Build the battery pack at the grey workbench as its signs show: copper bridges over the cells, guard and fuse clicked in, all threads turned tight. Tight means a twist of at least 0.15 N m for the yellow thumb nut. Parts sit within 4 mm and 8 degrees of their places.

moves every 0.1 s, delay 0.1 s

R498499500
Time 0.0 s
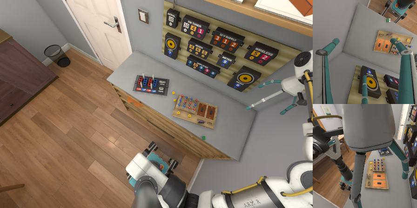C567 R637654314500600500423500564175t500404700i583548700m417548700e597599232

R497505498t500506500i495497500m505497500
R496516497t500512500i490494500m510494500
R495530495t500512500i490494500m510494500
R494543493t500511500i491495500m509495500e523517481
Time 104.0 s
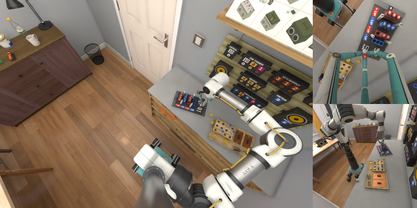C567 R584723347502600499547499588012t500487698i510506699m489506699e611630263

R460527538501493499500
R474543524
R487548511501497500500e491529517
R494543504e496523510
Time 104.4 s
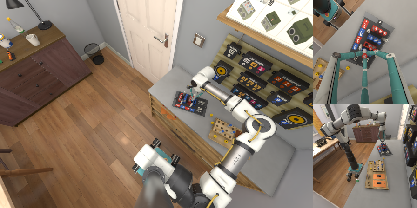C567 R571732360503600500540499592012t500487698i511506699m490506699e601638277

R498528501e499516505
R498514500e500509502
hold
hold
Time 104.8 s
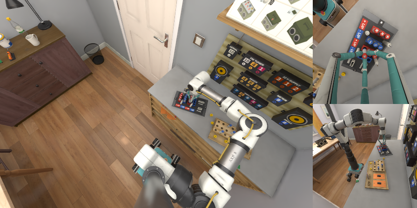C567 R570741361502600500539499592012t500487698i511506699m490506699e600641278

hold
hold
R499503500501500500500
R499506499501500501500
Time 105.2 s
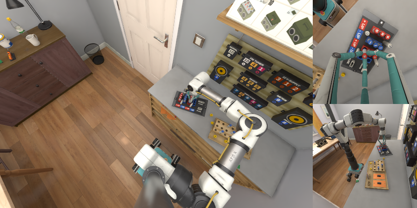C567 R570742361502600501539499592012t500487698i511506699m490506699e601642278

R499509499
R499510499
R498511500
R498512500
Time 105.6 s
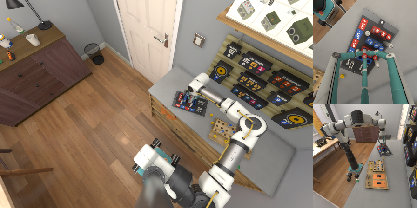C567 R570745361501600501539498592012t500487698i511506699m490506699e601644278

R498512500
R499511500
R499508500
R499505500i484491493m515489493
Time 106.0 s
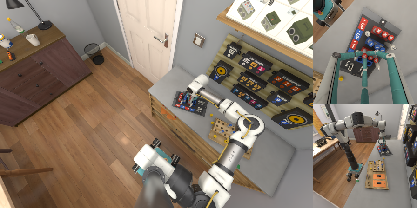C567 R570749361501600501539498592012t500487698i511506699m490506699e601647279

hold
hold
hold
Rt500509497i488493495m512492495
Rt500503499i496498499m504497499
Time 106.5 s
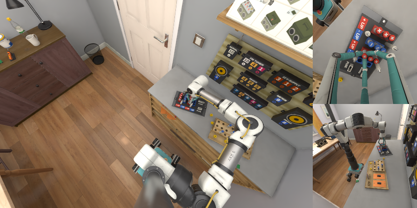C567 R570750361501600501539498592012t500487698i510506699m489505699e601647279

Rt500499500i501500500m499500500
R499499499t500499500i501501500m499501500
Rt500498500i501501500m499501500
Rt500498500i502501500m499501500
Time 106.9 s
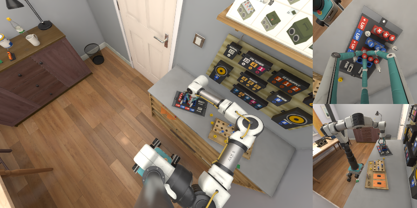C567 R570750361501600501539498592016t500485699i512507699m487507699e601647279

hold
Ri502501500m498501500
R498497500i502501500m498501500
R498487500t500499501i502501500m498501500
R499474499t500497501i503502500m497502500
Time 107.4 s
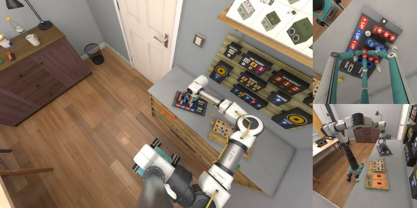C567 R570750361501600501539498592021t500483699i514508699m485508699e601647279

R505461492e507477489
R513455483e514470480
R525462470
R535476458
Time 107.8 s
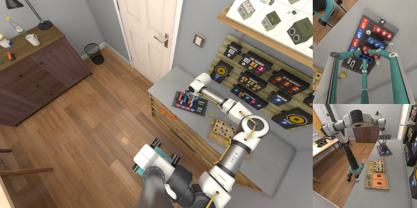C567 R573738358501600502539498592027t500480700i517510699m483510700e605638273

R542489450
R545497446e539494448
R546500445e536496447
R546501444499500500500e533495444
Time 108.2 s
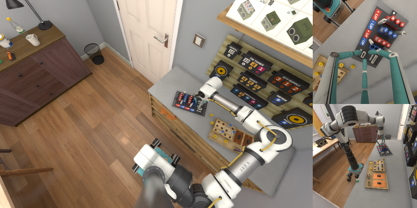C567 R586735343501600502539498592027t500480700i517510699m482510700e617635257

R546502444e531499442
R546502445e528502442
R546503445e525504441
R546502445499500501500e522504439
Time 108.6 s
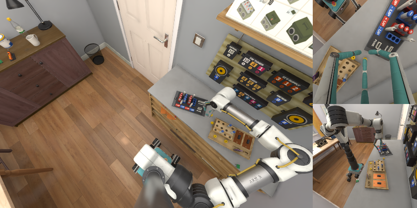C567 R600735326501600502539498592027t500480700i517510699m482510700e626635239

R546502444e518504440
R545502445
R544507446499500500500
R541510451
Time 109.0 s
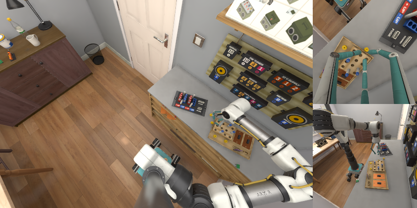C567 R615737309500600501539499592027t500480700i517510699m482510700e632636220

R532516461
R522519472
R511516484
R505509493499500499500
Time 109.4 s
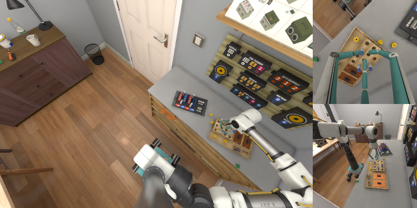C567 R624741298500600501539499592027t500480700i517510699m482510700e633640210

hold
R499500499
hold
hold
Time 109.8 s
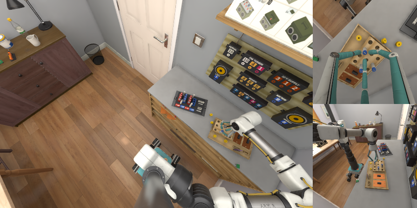C567 R626743296500600500539500592027t500480700i517510699m482510700e633641209

hold
R499507500
R498515501e501506503
R498520500e501508506
R498519500e501508505
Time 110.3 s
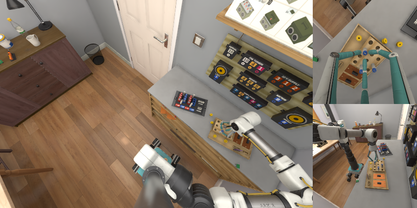C567 R626745296500600500539500592027t500480700i517510699m482510700e633642210

R498513499e501507502
R499507500e501505500
R499502500500500500500e500501501
Rt500503500i498499500m503499500e500501501
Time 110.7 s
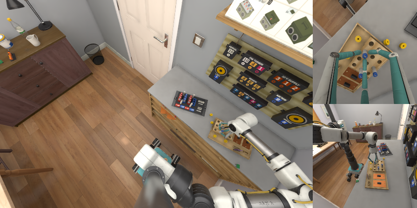C567 R626751296500600500539500592027t500480700i517510699m482510700e634644211

Rt500506500i496498500m505498500
Ri496498500
Rt500506500i496498500m504497500
Rt500506500i496498500m504497500
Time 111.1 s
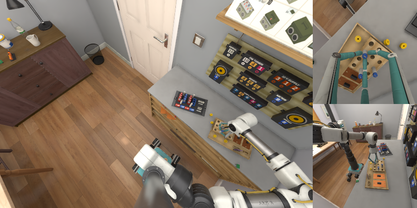C567 R626751296500600500539500592017t500486700i514508699m487508700e634644211

Rt500502500i496498500m504497500
Rt500503498i496498498m504497498
Rt500509496i490494496m511494495
Rt500514494i484491493m517491492
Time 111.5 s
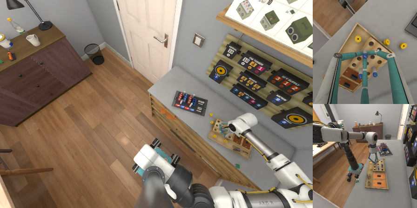C567 R626751296500600500539500592014t500488700i512507700m488507700e634644211

Rt500514495i483490493m518490492
hold
hold
R499493500
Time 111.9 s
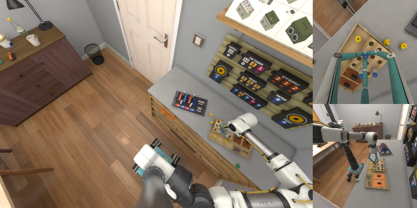C567 R626751296500600500539500592012t500490698i512507699m489507699e634644211

R499486500
R499477500
R498469500
R498457500
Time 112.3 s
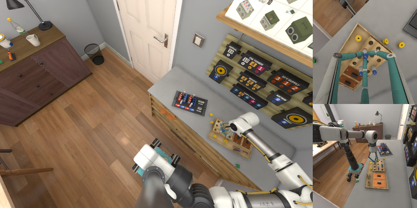C567 R626746296500600500539500592012t500490698i512507699m489507699e633642210

R496447502e496480492
R488446515500501500500e494475507
R478453530e493476524
R468466545500502500500e491479543
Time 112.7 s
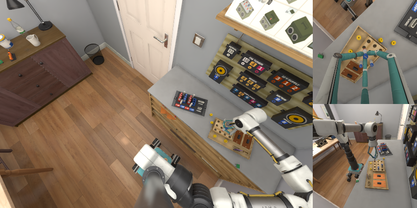C567 R624732299500600500540500592012t500490698i512507699m489507699e632637209

R461479555500502500500e489485555
R458488559500502499500e486488560
R456493560501502499500e483492563
R456494561501502499500
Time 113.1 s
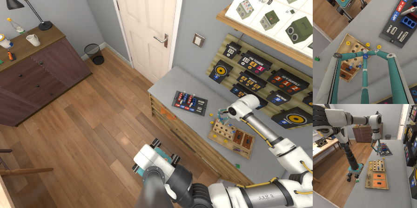C567 R612725317501600500542500591012t500490698i512507699m489507699e627630230

R456495561501502500500t500512496i482490492
R456496561501502500500
R456496561502502500500e471502560
R456496561502502499500e467501558
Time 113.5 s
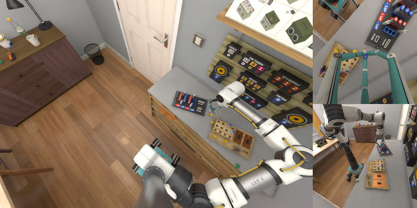C567 R601724334501600500544499590012t500490699i511507699m489507699e622629244

R456496561502503499500t500508498i488493495m513493495
R456501560
R458510557501502500500
R468527543501502500500e470524543
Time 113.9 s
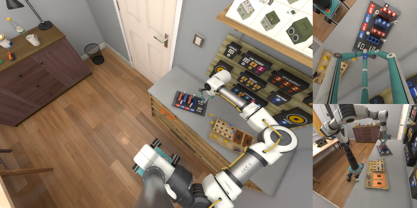C567 R588724353502600501546498589012t500489699i512507699m489507699e611630263

R480542527e481528530
R490547512e491525517
R496542504e497523510
R498527501e500516504
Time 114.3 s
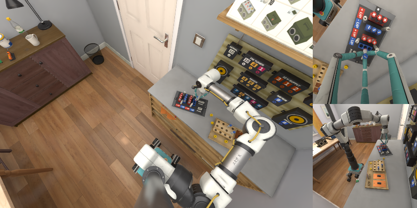C567 R582736361502600501547498588012t500489699i512507699m489507699e604638274

R499514500
hold
hold
hold
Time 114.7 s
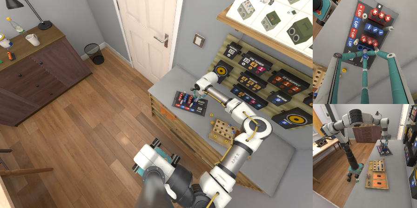C567 R582741362502600502547497588012t500489699i512507699m489507699e604641275

hold
R498503500499500499500
R498507501498500499500
R498510501
R498510501
R498511500
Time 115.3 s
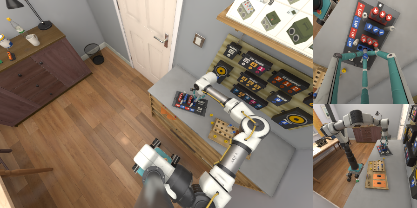C567 R582744362502600501547498588012t500489699i512507699m489507699e603643277

R499512499
R499512500
R499511500
R499508500
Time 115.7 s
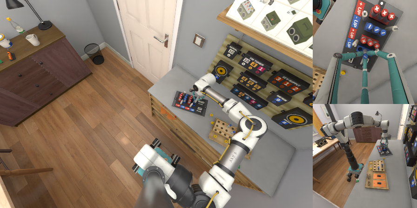C567 R582747362502600500547499588012t500489699i512507699m489507699e603645277

R499505499
hold
hold
hold
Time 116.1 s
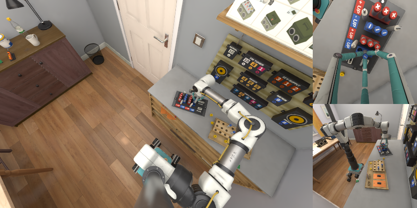C567 R582750362502600501547498588012t500489699i512507699m489507699e603647277

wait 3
R499500499
hold
hold
Rt500504499i494497498m507496498
Rt500499500i500500501m500500501
Ri501500500m499500500
Rt500498500i501501500m499501500
Rt500498500i501501499m498501499
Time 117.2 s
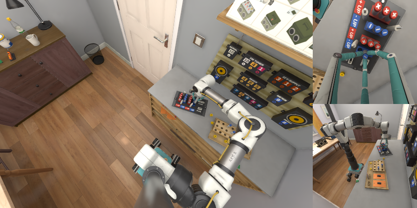C567 R582750362502600501547498588015t500487699i513508699m487507700e603647277

Rt500497500i502501500
R498499500t500497500i503501500m497501500
Rt500497500i502501500m498501500
Ri500501500
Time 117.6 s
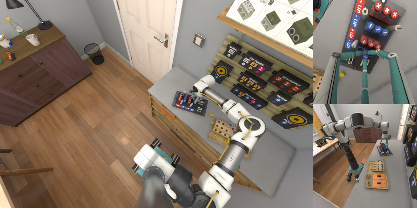C567 R582750362502600500547498588020t500484699i515509699m485508699e603647277

hold
R499492500t500499500
R499481500
R502467497t500498500i502500500m499501500
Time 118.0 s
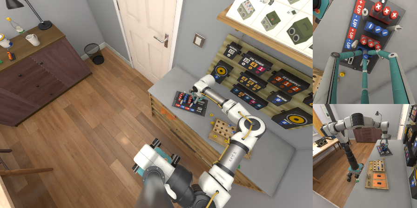C567 R582748362502600501547498588023t500482699i515510699m484509699e603646277

R508457491e507474488
R519457482
R532468470m499500500
R544482461
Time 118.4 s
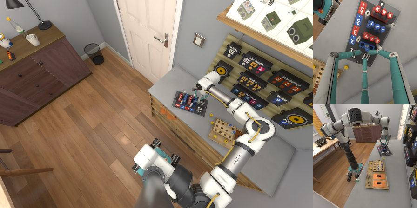C567 R587736358503600501547498588026t500480699i517510699m483510699e608638271

R550493456499500501500e534493457
R552498454
R552500454
R552501453
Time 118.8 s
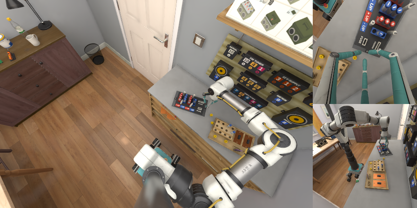C567 R603735344502600500547499588027t500480699i517510699m483510699e618636256

R552502453e527503452
R552502453e524502451
R552502454500500501500e521502452
R552502453e519503451
